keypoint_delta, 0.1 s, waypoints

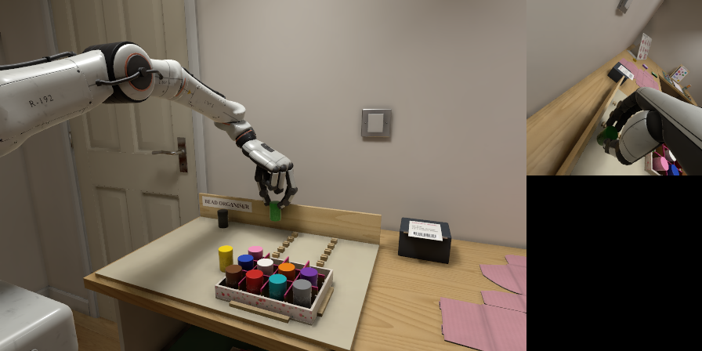R 30 290 932, 0 100 0, 92 0 -39, 25, tips 22 42 176, 34 88 178, 8 88 178, -14 58 83, -31 58 75. Base. Camera 410, -1 22 98, 100 2 0

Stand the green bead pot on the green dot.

R498458464512499490488499507t504533488i497482494m499483493r500502497l500501497 B500500500
